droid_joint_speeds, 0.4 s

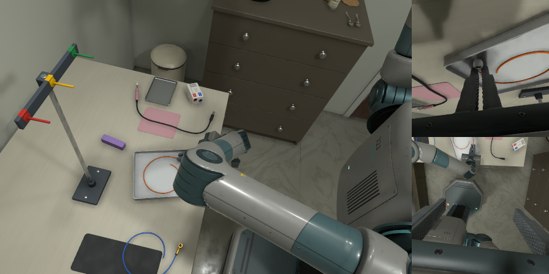R joints 170 21 -130 73 -23 115 -140, 401 -190 759, 0 0 -100, 0 -100 0, 128. L joints 88 -8 -127 98 -138 77 -50, 605 -104 22, 67 4 -74, -5 100 0, 7. Torso joints 696. Camera 468 432 959, 7 -58 -82, -95 -30 13

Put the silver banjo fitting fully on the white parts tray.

[0.00, 0.00, 0.00, 0.00, 0.00, 0.00, 0.00, 0.00, 0.00, 0.00, 0.00, 0.00, 0.00, 0.00, 0.00, 0.84, 0.000]
